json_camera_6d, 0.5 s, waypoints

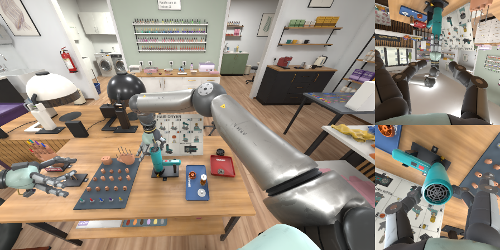R -181 143 695, 1 81 59, -85 32 -42, 51, tips 0 -36 144, 23 89 140, 0 33 146, -23 89 140. L -460 166 492, 78 -4 62, -55 -50 67, 43, tips 0 32 145, 23 -103 129, 0 -29 147, -23 -103 129. Base. Head -24 36. Camera 728, 0 -80 -59
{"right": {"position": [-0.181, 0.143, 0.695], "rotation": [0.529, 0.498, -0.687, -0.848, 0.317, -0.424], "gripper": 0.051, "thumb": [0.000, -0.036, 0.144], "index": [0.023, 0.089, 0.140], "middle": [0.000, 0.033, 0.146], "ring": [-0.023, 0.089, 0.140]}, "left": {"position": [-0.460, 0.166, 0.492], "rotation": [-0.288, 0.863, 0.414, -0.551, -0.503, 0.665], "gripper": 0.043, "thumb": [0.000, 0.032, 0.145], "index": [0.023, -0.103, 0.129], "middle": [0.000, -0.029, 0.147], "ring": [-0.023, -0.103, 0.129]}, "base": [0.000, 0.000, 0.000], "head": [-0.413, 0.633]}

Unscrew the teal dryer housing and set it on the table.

{"right": {"position": [-0.181, 0.143, 0.693], "rotation": [0.924, 0.226, -0.309, -0.382, 0.548, -0.744], "gripper": 0.036, "thumb": [0.000, 0.004, 0.128], "index": [0.023, 0.089, 0.140], "middle": [0.000, -0.022, 0.116], "ring": [-0.023, 0.086, 0.141]}, "left": {"position": [-0.460, 0.166, 0.492], "rotation": [-0.288, 0.863, 0.415, -0.551, -0.504, 0.665], "gripper": 0.043, "thumb": [0.000, 0.032, 0.144], "index": [0.023, -0.103, 0.128], "middle": [0.000, -0.030, 0.147], "ring": [-0.023, -0.103, 0.128]}, "base": [0.000, 0.000, 0.000], "head": [-0.410, 0.633]}
